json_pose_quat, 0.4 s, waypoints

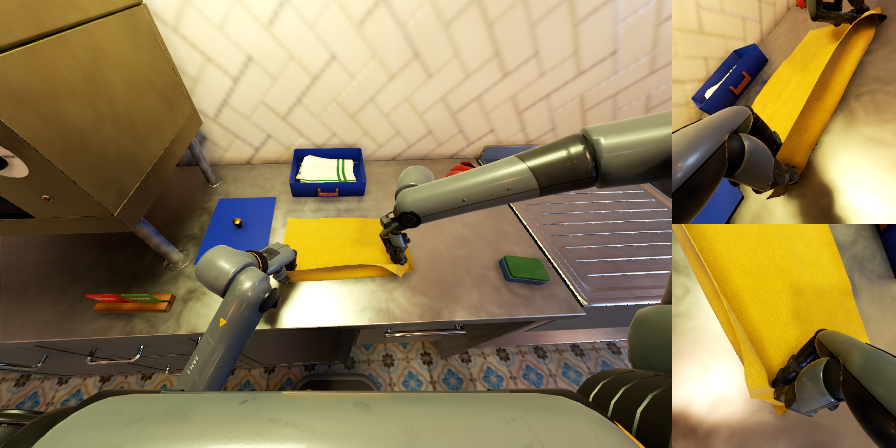R 425 -173 934, -57 -33 -76, 65 38 -65, 0, tips 17 45 122, 24 56 126, 6 44 121, -14 43 56. L 386 126 926, 0 0 -100, -90 44 0, 0, tips 18 -36 125, 24 -50 125, 6 -46 124, -14 -42 56. Base. Head 0 52. Camera 126 0 1466, 62 0 -78, 0 -100 0
{"right": {"position": [0.425, -0.173, 0.934], "rotation": [0.175, -0.467, -0.813, 0.302], "gripper": 0.000, "thumb": [0.017, 0.045, 0.122], "index": [0.024, 0.056, 0.126], "middle": [0.006, 0.044, 0.121], "ring": [-0.014, 0.043, 0.056]}, "left": {"position": [0.386, 0.126, 0.926], "rotation": [0.001, 0.527, -0.850, -0.001], "gripper": 0.000, "thumb": [0.018, -0.036, 0.125], "index": [0.024, -0.050, 0.125], "middle": [0.006, -0.046, 0.124], "ring": [-0.014, -0.042, 0.056]}, "base": [0.000, 0.000, 0.000], "head": [-0.001, 0.899]}

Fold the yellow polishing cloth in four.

{"right": {"position": [0.433, -0.174, 0.927], "rotation": [0.174, -0.467, -0.813, 0.301], "thumb": [0.022, 0.071, 0.109], "index": [0.022, 0.034, 0.117], "middle": [0.006, 0.037, 0.116], "ring": [-0.013, 0.042, 0.057]}, "left": {"thumb": [0.022, -0.073, 0.108], "index": [0.022, -0.033, 0.117], "middle": [0.006, -0.033, 0.115], "ring": [-0.013, -0.043, 0.056]}}
